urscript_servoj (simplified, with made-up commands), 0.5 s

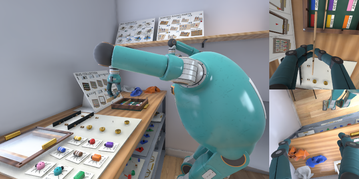R joints 137 116 -77 129 125 -110 -42, 291 -358 245, 0 0 -100, 0 100 0, 126, tips 0 -75 146, 12 74 147, -12 74 147. L joints 117 66 -80 103 -82 85 -105, 520 163 108, 10 0 -99, -98 -20 -10, 0, tips 0 8 145, 12 -8 146, -12 -8 146. Torso joints 412. Base. Camera -43 822 299, 51 -84 -17, -86 -52 -3
right: servoj([2.3875, 2.0319, -1.3396, 2.2486, 2.1873, -1.9192, -0.7375])
right: rq_move(0)
right: set_thumb([0.000, -0.075, 0.146])
right: set_index([0.012, 0.074, 0.147])
right: set_middle([-0.012, 0.074, 0.147])
left: servoj([2.0337, 1.1495, -1.4049, 1.8062, -1.4263, 1.4845, -1.8413])
left: rq_move(255)
left: set_thumb([0.000, 0.008, 0.145])
left: set_index([0.012, -0.008, 0.146])
left: set_middle([-0.012, -0.008, 0.146])
set_torso([0.412])
set_base([0.000, 0.000, 0.0000])

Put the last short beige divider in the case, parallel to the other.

right: servoj([2.3830, 2.0323, -1.3444, 2.2503, 2.1837, -1.9137, -0.7399])
left: servoj([2.0989, 0.8889, -1.4055, 1.8369, -1.4273, 1.4726, -1.5416])
left: set_thumb([0.000, -0.005, 0.139])
left: set_index([0.012, 0.000, 0.142])
left: set_middle([-0.012, 0.001, 0.142])
set_torso([0.413])
set_base([0.000, 0.000, -0.0001])
